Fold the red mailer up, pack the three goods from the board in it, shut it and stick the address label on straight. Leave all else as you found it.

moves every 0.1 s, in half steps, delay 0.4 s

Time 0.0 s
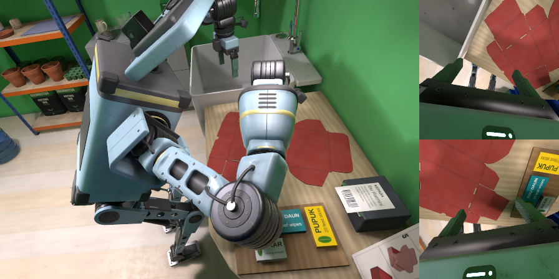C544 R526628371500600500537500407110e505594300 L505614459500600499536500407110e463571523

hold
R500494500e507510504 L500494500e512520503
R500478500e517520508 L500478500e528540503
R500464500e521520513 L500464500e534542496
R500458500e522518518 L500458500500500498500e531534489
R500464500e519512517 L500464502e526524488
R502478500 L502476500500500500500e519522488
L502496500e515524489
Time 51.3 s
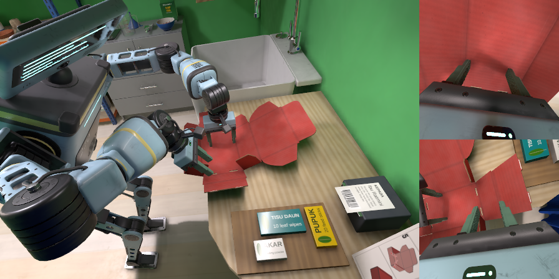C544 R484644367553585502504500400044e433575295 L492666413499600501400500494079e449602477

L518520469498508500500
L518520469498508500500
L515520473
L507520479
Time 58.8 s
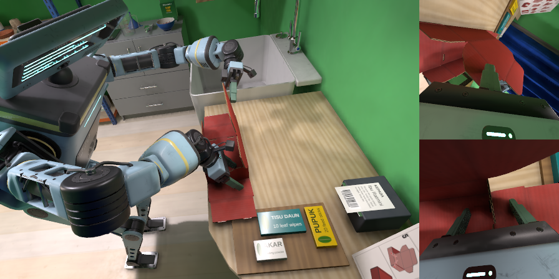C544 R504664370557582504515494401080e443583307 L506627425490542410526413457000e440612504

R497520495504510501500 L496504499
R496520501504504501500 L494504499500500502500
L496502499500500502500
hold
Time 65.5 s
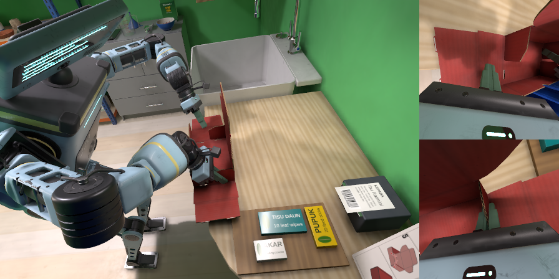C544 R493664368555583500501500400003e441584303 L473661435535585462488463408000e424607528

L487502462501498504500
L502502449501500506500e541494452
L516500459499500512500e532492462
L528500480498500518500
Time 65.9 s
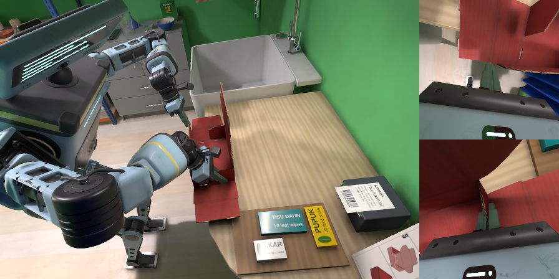C544 R493664368555583500501500400003e441584303 L457661439530594481498481402000e427603525

L542500498497500522500
L553502503497502522500
L557500493498502518500
L556500481500500516500
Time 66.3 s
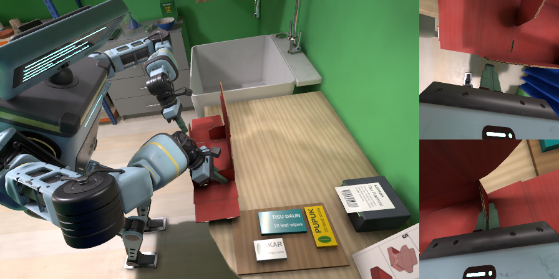C544 R493664368555583500501500400003e441584303 L456661430525595482500482402000e434603517

L548500464501498515500
L537502451499498514500
L520502443499500512500
L503500439500500508500e524498442
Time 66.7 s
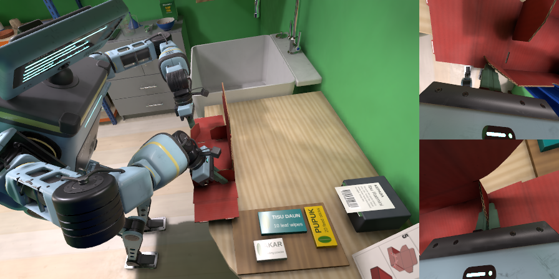C544 R493664367555583499499499400003e441584303 L466661429509598480502480402000e436604513

L489500444499500504500e517494455
L482500456
L475502467500500502500
L469500474
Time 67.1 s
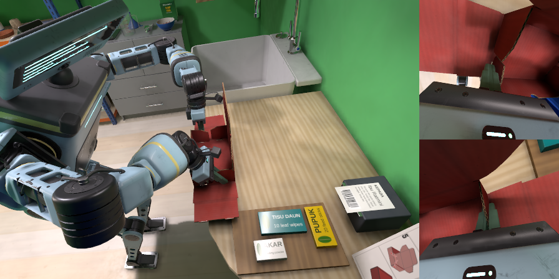C544 R493664367555583500500499400003e441584303 L474661420498598480505481402000e443605501

L477500484
hold
L509502506
L524502518
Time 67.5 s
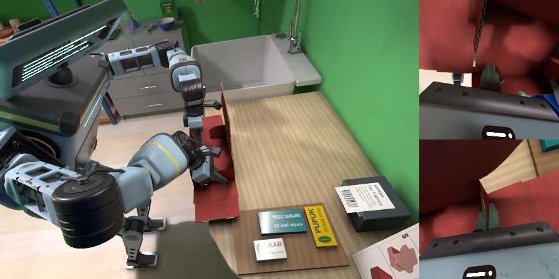C544 R493664368555583501501500400003e441584303 L470661410496598480505481402000e445604493

L533500535
L533500549500500498500
L520500561499500494500
L503500563501500488500e475492560
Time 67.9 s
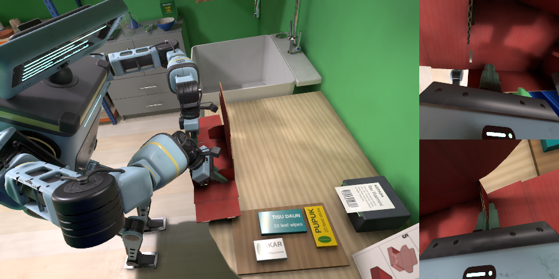C544 R493664368555583501501500400003e441584303 L468661408496598480505480402000e446605493

L491500553501500488500e474488557
L486500540500500490500
L488502522
hold
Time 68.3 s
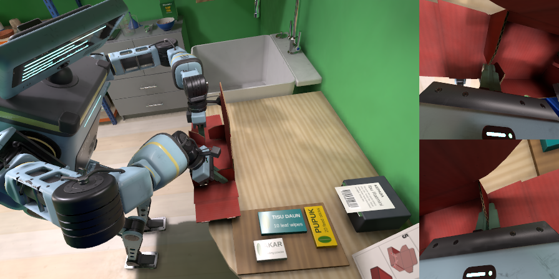C544 R493664368555583501501500400003e441584303 L474661418498598480505480402000e443605500

hold
L500500500
L500500502500500498513
L488500514504498493500
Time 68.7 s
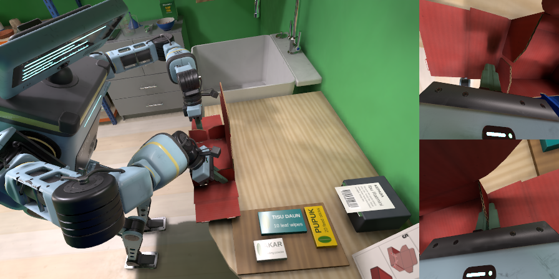C544 R493664368555583501501500400003e441584303 L471661427505598480503480402000e439604509

L472502530510496486534
L453502550513496479500
L439502565517496471527
L441506566516496469500
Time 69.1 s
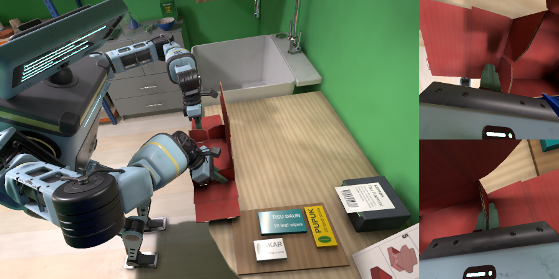C544 R493664368555583501501500400003e441584303 L471661427505598480503480402003e438604510

L448512559514496468505e465494541
L468530548510496467500e472514530
L490548534507498465500e478538523
L513558524503500462500e482554516
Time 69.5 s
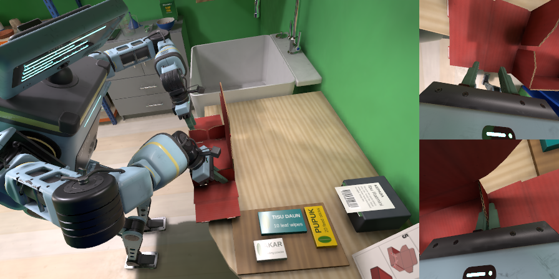C544 R493664368555583501501500400003e441584303 L462662437521597490504489401051e433602518

L531554516500502459500e484554508
L539544508501502463500
L544532505503500472500
L540506504500500482500
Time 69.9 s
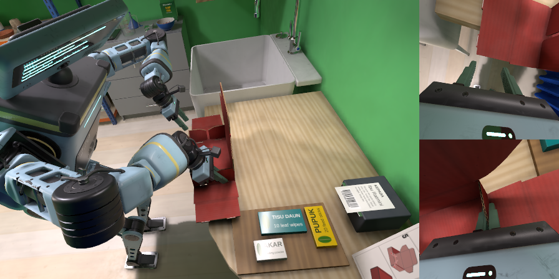C544 R493664368555583501501500400003e441584303 L455668448546589497504495400056e426605526

R500506498 L528478505497504489500
L515452508494508492500
L506436510490510498500e466456537
L503428503488514505500e464444537
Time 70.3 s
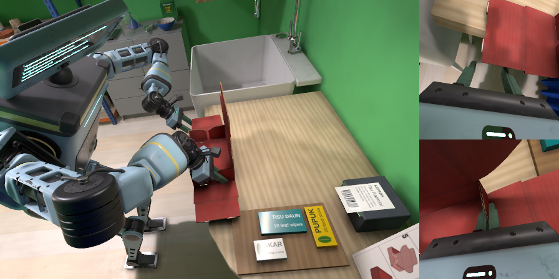C544 R493664368555583501501500400003e441584303 L462677451567574497502495400056e424615527

L504430491486516515500e471442528
L506430477483516512500e476454521
L508432467483516504500e484468515
L508436459482514498500e495476505
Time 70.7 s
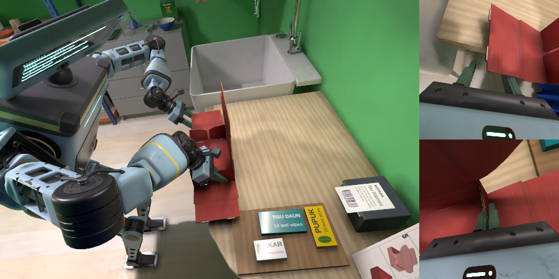C544 R493664368555583501500501400003e441584302 L466669452571570490497490401056e420610532

L510444451481512495500e508482492
L515452446484510500500
L521464449488508505500
L538466464492504506500
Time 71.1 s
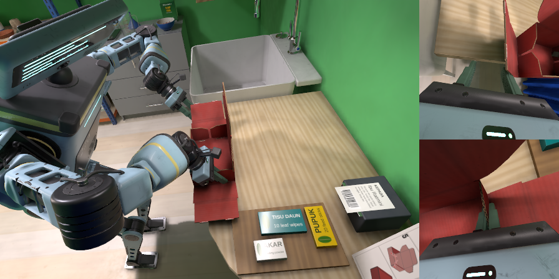C544 R493664368555583501500502400003e441584302 L467654448563573474486478403056e415600536

L553472484496502507500
L557474495497502505500
L549482493e516482483
L535490476500500502500
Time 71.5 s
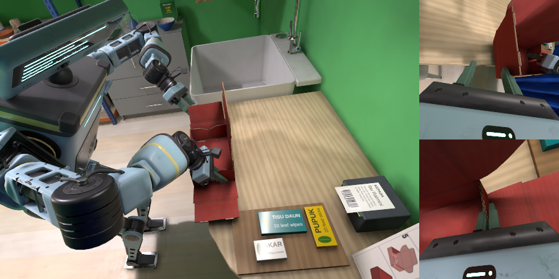C544 R493664368555583501501501400003e441584302 L470643437561570461479467408056e419596533

L519498455500500502497
L509510447
L507520448500500500497
L503530453500500502500
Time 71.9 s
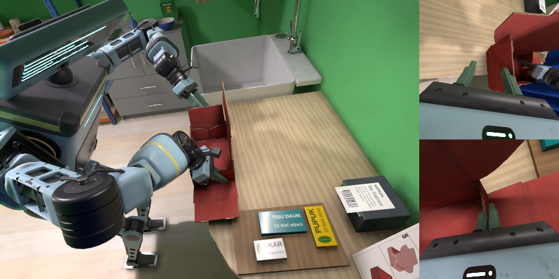C544 R493664368555583501500500400003e441584303 L480638434557571459479464409056e422592529

L499536461e526512469
L489544469501500502500
L483548477503498503500
L489546487512492503500
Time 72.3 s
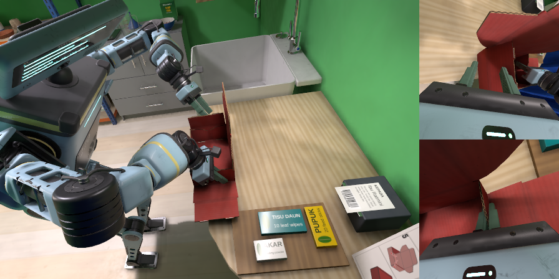C544 R493664368555583500500499400003e441584303 L483639424557571459479464409050e430593521

L500538492520486503497
L505524495518490502500
hold
L501504502502498500500
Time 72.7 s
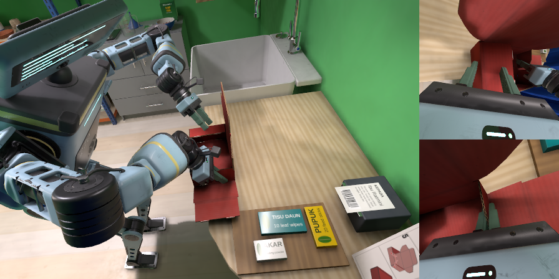C544 R493664368555583501502500400003e441584303 L482647417556572460480464409050e435597515

hold
hold
hold
R504506499 L514508503510496500500
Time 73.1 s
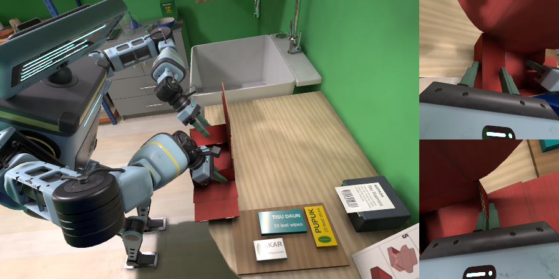C544 R493664368555583500501500400003e441584303 L482652416558576471487473404048e439597508

R510506500500502498500 L525516506520490501497
R513506499500504498500 L532520506525484500500e525486448
R513506499e503504505 L531522508529482499503e525482438
R508506500 L520522511535476500500
